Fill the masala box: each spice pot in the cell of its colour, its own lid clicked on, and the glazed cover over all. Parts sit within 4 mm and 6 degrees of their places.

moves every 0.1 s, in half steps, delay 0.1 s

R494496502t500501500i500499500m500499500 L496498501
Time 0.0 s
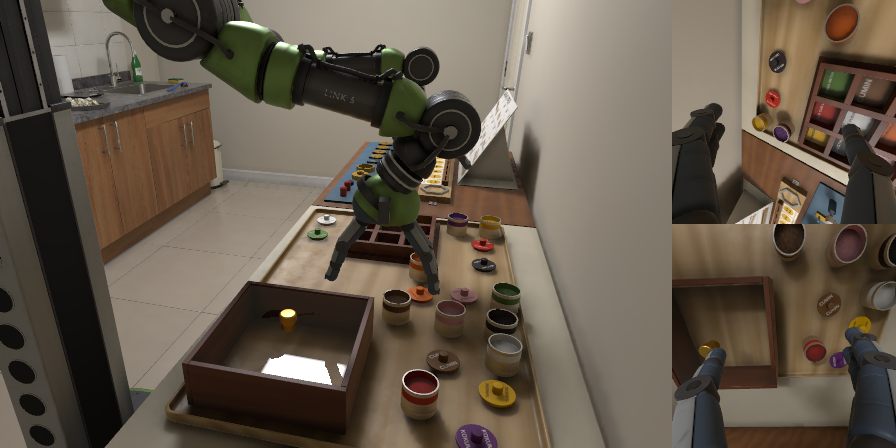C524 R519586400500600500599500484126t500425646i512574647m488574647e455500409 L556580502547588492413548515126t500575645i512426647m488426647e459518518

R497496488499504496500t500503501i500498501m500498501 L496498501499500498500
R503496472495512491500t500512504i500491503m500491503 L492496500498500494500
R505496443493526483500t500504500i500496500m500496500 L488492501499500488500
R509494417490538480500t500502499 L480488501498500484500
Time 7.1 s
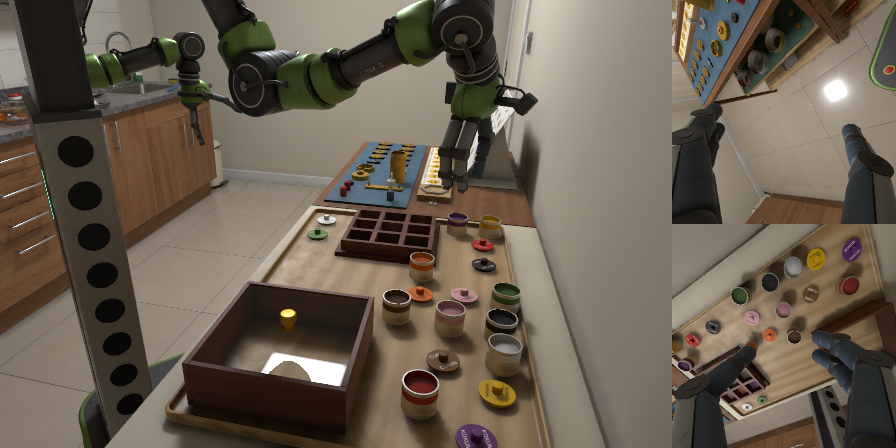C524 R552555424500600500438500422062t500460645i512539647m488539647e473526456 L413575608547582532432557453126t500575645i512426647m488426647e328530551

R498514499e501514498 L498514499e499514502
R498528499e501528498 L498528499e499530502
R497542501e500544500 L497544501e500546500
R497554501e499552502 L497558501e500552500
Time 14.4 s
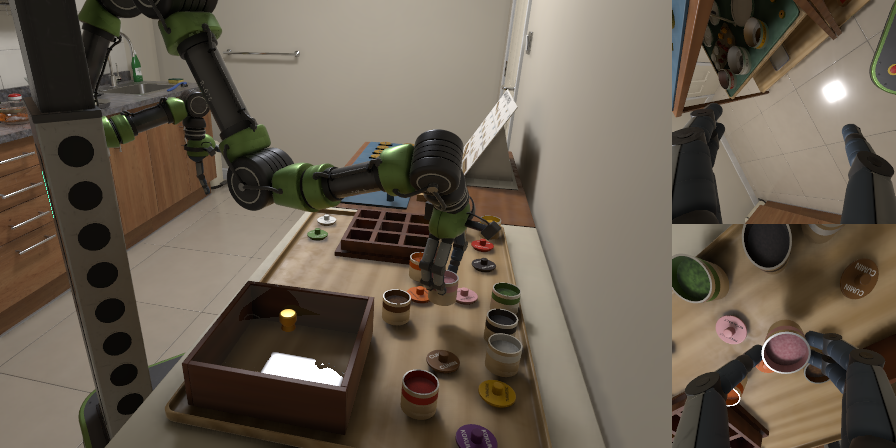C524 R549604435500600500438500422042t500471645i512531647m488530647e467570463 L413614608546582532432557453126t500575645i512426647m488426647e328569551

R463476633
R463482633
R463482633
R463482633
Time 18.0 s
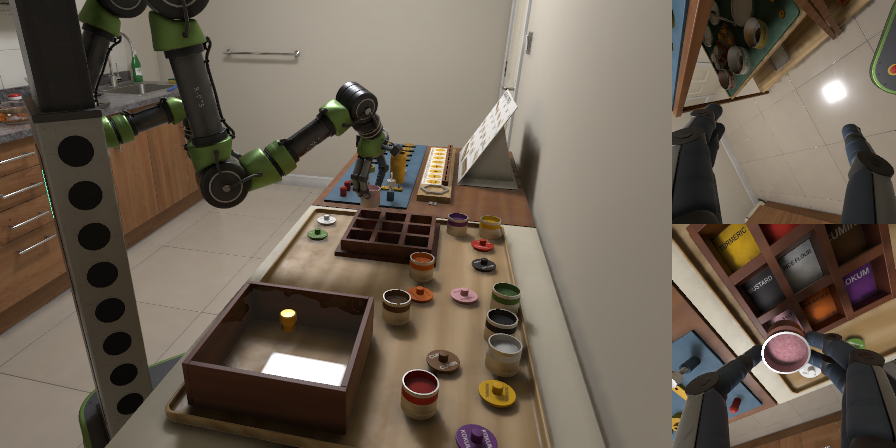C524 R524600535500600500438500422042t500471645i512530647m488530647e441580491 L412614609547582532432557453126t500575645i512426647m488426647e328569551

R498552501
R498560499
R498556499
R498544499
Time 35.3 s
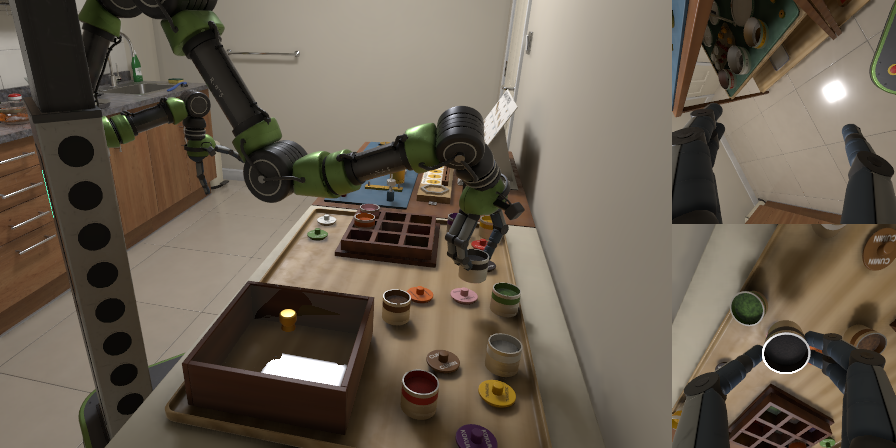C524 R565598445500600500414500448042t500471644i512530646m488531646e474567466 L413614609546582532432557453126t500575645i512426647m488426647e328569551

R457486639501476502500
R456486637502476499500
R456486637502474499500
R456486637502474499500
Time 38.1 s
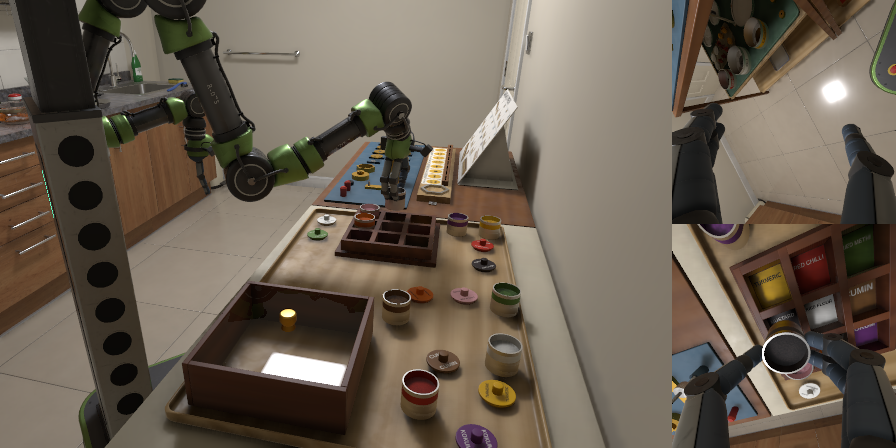C524 R539599531500600500453500412042t500471644i512530646m488531646e454577494 L413614609547582532432557453126t500575645i512426647m488426647e328569551

hold
R499516498
R501534498
R501552498
R499560498
R498556499500500500500
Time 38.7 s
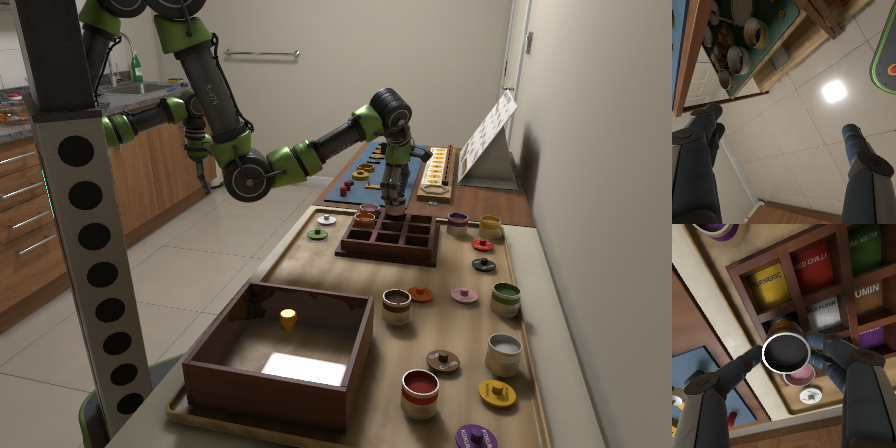C524 R540604531500600500453500412042t500471644i512530646m488531646e453577493 L413614609547582532432557453126t500575645i512426647m488426647e328569551

R498544499
R498526499
hold
hold
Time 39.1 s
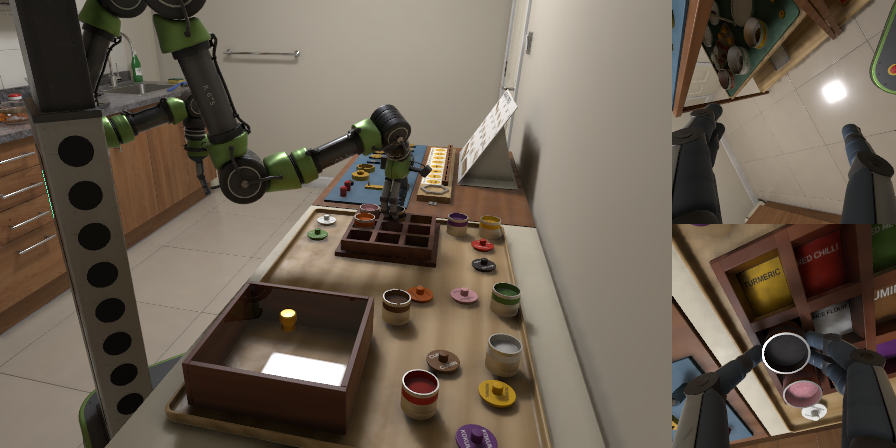C524 R540612531500600500453500412042t500471644i512530646m488531646e451578492 L413614609547582532432557453126t500575645i512426647m488426647e328569551

hold
Rt500507499i500494499m500493499
Rt500501500i500500501m500500501
Rt500499500i500502500m500502500
Rt500498500i500503500m500503500
Rt500498500
hold
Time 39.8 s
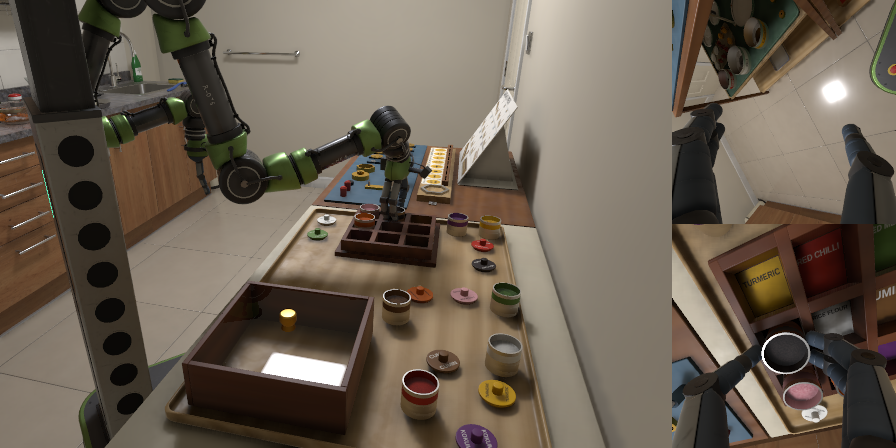C524 R540613531500600500453500412046t500469645i512532646m488533647e451578492 L413614609547582532432557453126t500575645i512426647m488426647e328569551

Rm500500499
Rt500498500m500499500
Rm500500501
R498496501t500497500i500501500m500500501
R498486501t500498501
R498470501
R510454497500502500500
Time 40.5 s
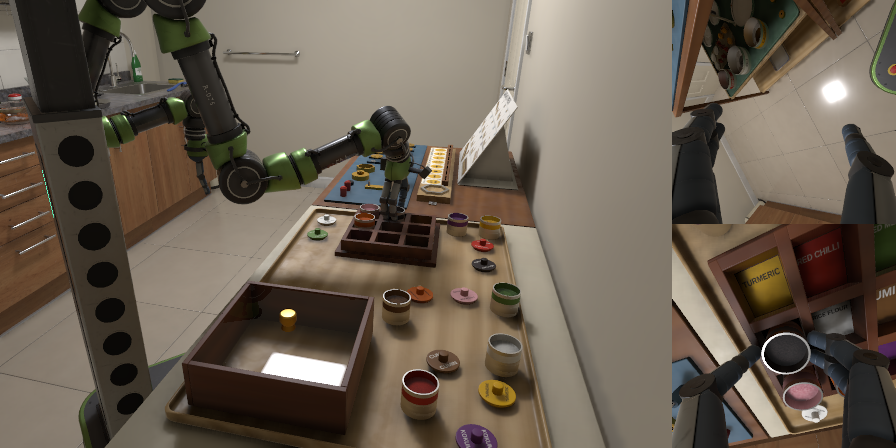C524 R540613531500600500453500412051t500466645i512533646m488534647e451578492 L413614609547582532432557453126t500575645i512426647m488426647e328569551

R532442495500506500500
R564444490500512500500t500497500i500503501m500503500
R596454487500516500500
R620466484500520500500t500495500i500505500m500505500
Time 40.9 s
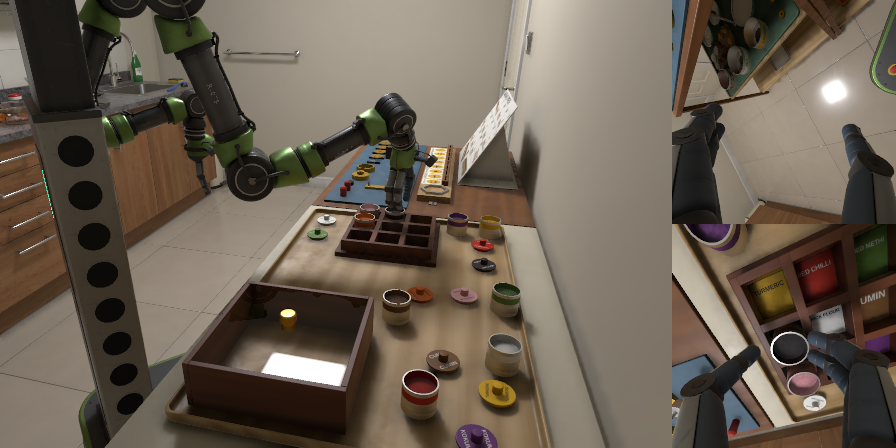C524 R544604531500600500450500413052t500465646i512534646m488534647e457576494 L412614609547582532432557453126t500575645i512426647m488426647e328569551

R634476482500522500500
R640482481500524500500
R640484481499524498500
R638486481499524498500
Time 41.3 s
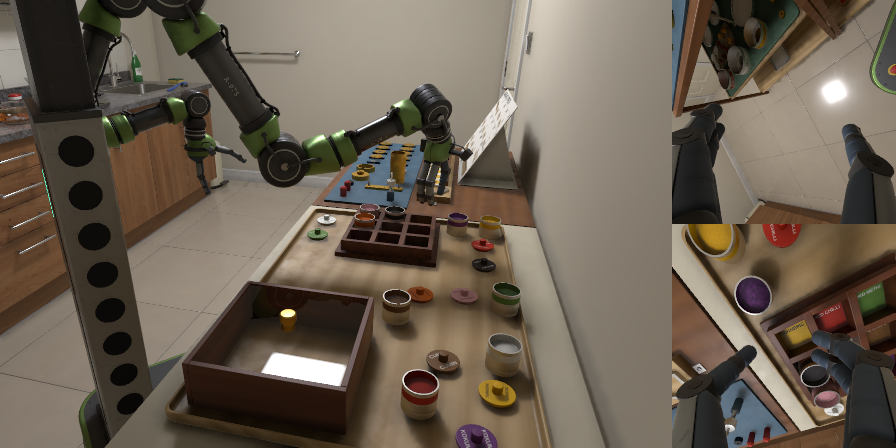C524 R565600528499600500440499420061t500460646i512539647m488538647e474569496 L413614609547582532432557453126t500575645i512426647m488426647e328569551

R636488482499524498500
R624496483499522498500
R608506486499520498500
R576520489499514498500
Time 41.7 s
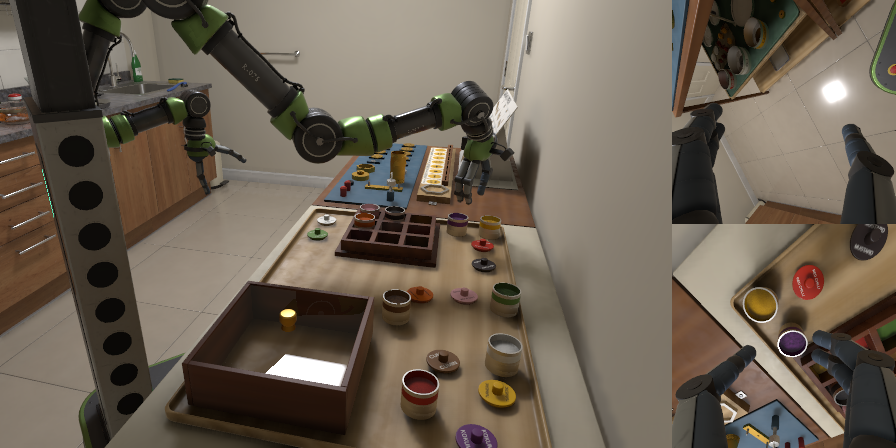C524 R588598525499600500430499429062t500460646i512539646m488538647e493555497 L413614609547582532432557453126t500575645i512426647m488426647e327569551

R544530494
R516532498
R502524501
R498514501
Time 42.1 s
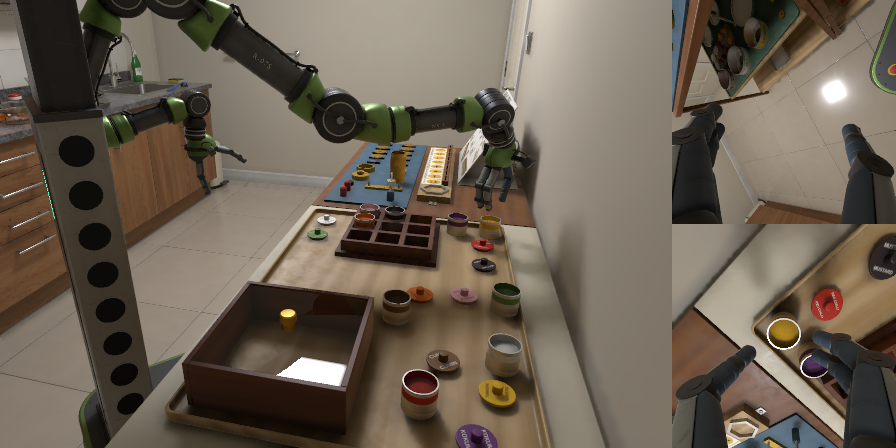C524 R599603523499600500426499433062t500460646i512539646m488538647e501546498 L413614609547582532432557453126t500575645i512426647m488426647e327569551

R496506501501500498500
hold
hold
hold
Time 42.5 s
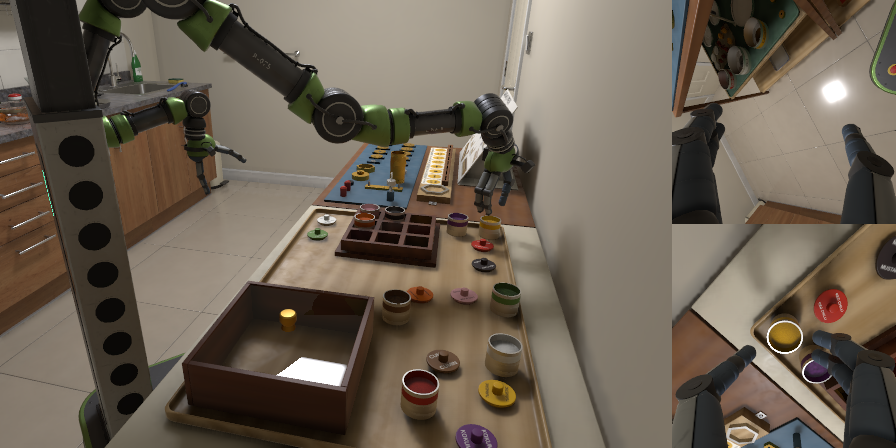C524 R599605524500600500426500433062t500460646i512539646m488538647e500547498 L413614609547582532432557453126t500575645i512426647m488426647e327569551

R496510501t500501500m500499500
R496522501t500504499i500497500m500497499
R496538501t500503500m500497500
R496544501t500505500i500496500m500496500
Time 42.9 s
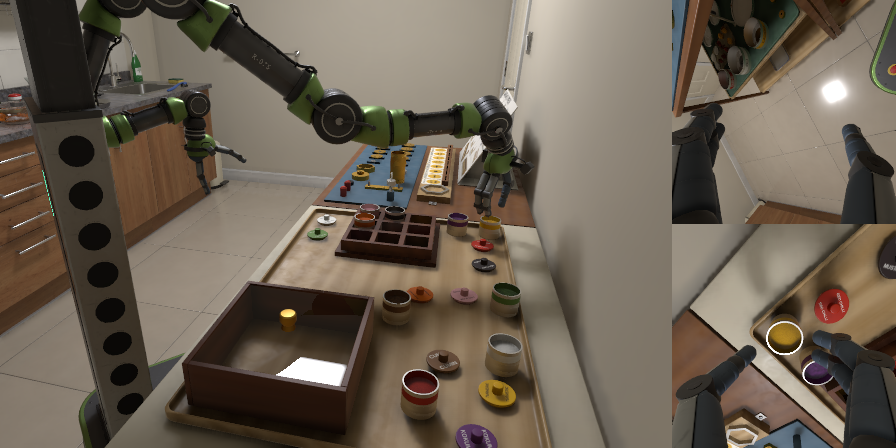C524 R599606524500600500426500433061t500461645i512539646m488538647e500547498 L413614609547582532432557453126t500575645i512426647m488426647e327569551

R496542501t500502500
R496532501t500504500i500497500m500497500
R498522501t500509498i500493499m500493499
R498512501t500505500i500495500m500495500
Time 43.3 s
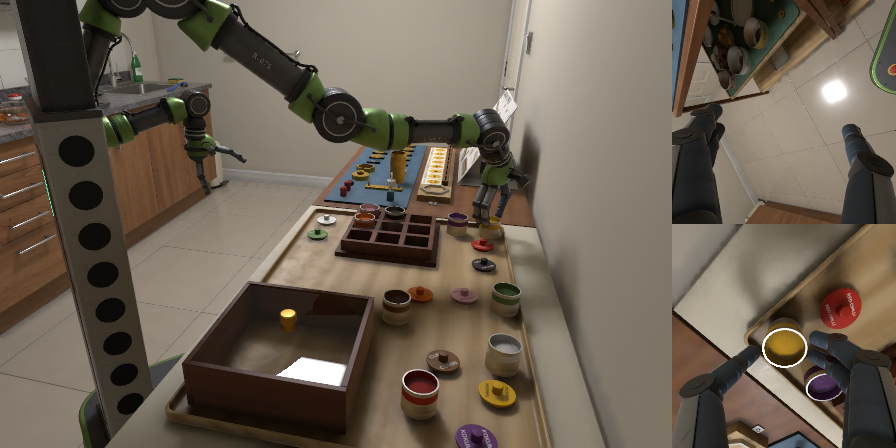C524 R598614524500600500426500433053t500465645i512535647m488534647e501546498 L413614609547582532432557453126t500575645i512426647m488426647e327569551

R498506501t500504500i500495500m500495500
Rt500501500i500499500m500499500
Rt500508498i500495499m500494498
Rt500514496i500490498m500490497
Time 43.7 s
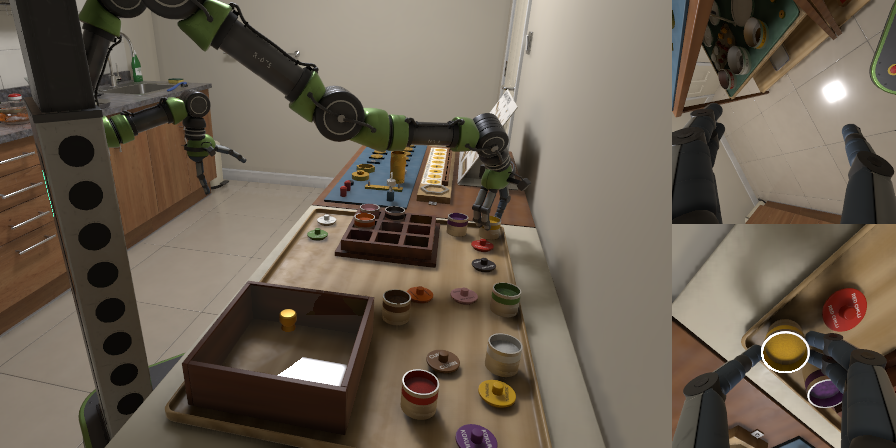C524 R599615524500600500426500433044t500470645i512531646m488531646e501546498 L413614609547582532432557453126t500575645i512426647m488426647e327569551

Rt500516496i500488498m500488497
Ri500488498m500487498
R498488499
R498472499
R494448500i500487497m500487497
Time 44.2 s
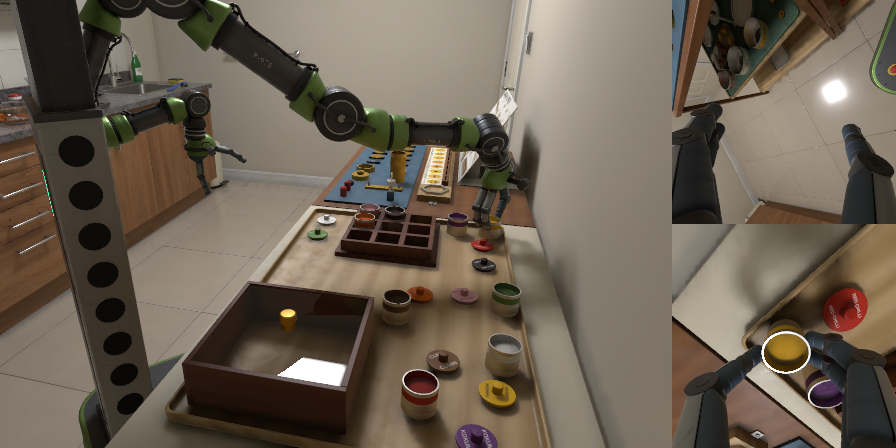C524 R599615524500600500426500433042t500471644i512531646m488530646e501546498 L413614609547582532432557453126t500575645i512426647m488426647e327569551

R484424501
R457416504500498500500
R421420508500496500500
R389434511498494501500
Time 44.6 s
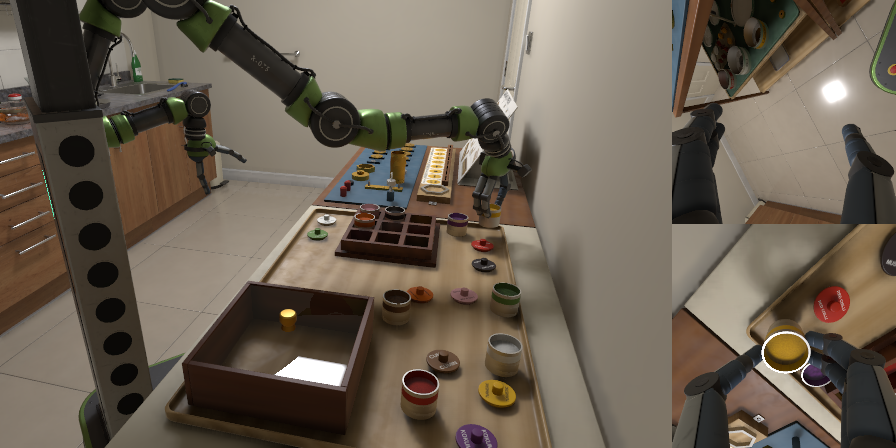C524 R597605524500600500426500433042t500471644i512530646m488530647e498550498 L413614609546582532432557453126t500575645i512426647m488426647e327569551

R368448511498492501500
R360460511498492501500
R358472512501492502500
R368484511501492502500
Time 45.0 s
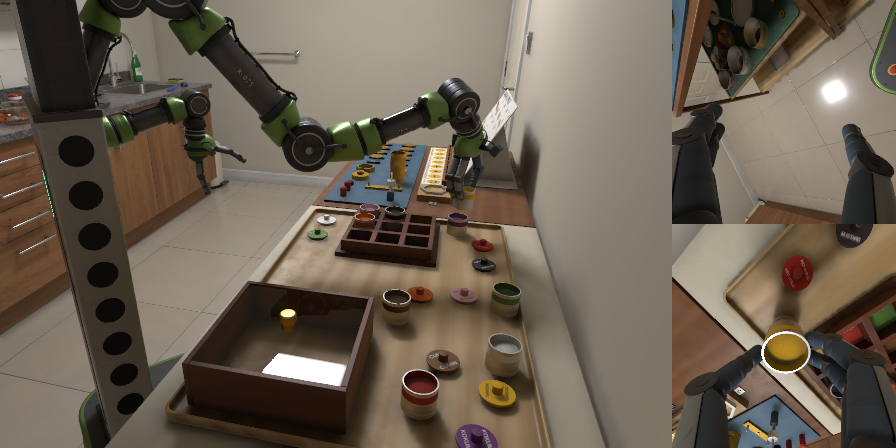C524 R580597525501600500428500431042t500471644i512530646m488530647e483563497 L413614609546582532432557453126t500575645i512426647m488426647e327569551

R388496507
R416512505501496502500
R451526504
R478530502
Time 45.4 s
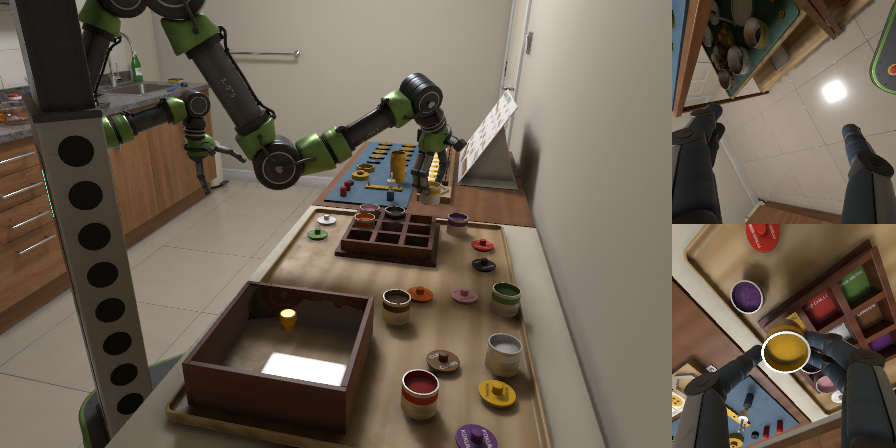C524 R558594527501600500431501428042t500471644i512530646m488530647e468572496 L412614609547582532432557453126t500575645i512426647m488426647e327569551

R494524500
R498516501
hold
R498502499
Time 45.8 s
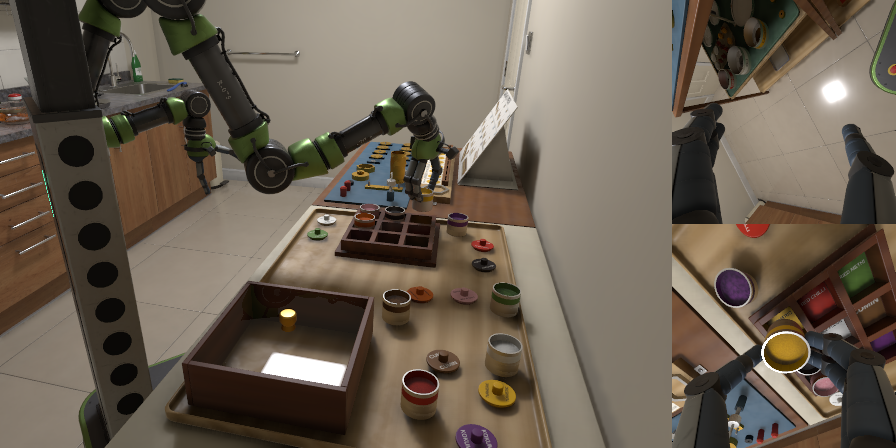C524 R556599528500600500431500427042t500471644i512530646m488530647e465573495 L413614609546582532432557453126t500575645i512426647m488426647e328569551

hold
hold
R498516501
R496534501
R496554501
